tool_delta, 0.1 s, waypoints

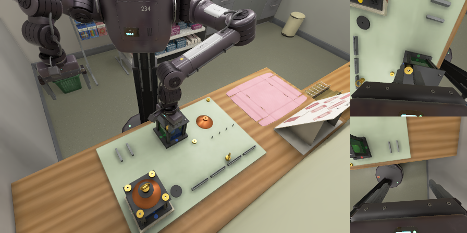R -350 475 484, 0 100 0, -86 0 -51, 110. L 7 657 462, 0 100 0, -67 0 74, 22. Base. Camera 818, 4 78 62, 100 -6 0

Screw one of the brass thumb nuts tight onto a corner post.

R500500500500499500500 L498501500500500531490 B500500500
